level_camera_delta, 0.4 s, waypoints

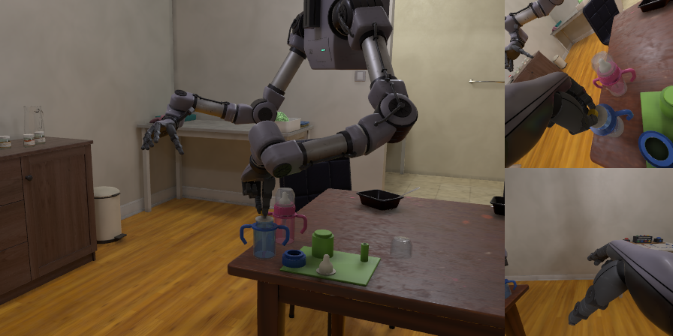R -277 242 1579, 31 68 -67, -64 -37 -67, 96, tips 15 -12 123, 26 105 124, 5 106 125, -16 106 122, -40 102 103. L 31 348 1212, 1 100 1, 18 1 -98, 8, tips 15 -35 124, 22 -60 125, 5 -56 124, -12 -44 55, -28 -40 50. Base. Camera 475, 0 19 98, 100 0 0

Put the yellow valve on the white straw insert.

R500500500t500500500i500500500r500500500 L502502500500500500492t504473489i498518493m500512494r500500500l500500500 B500500500
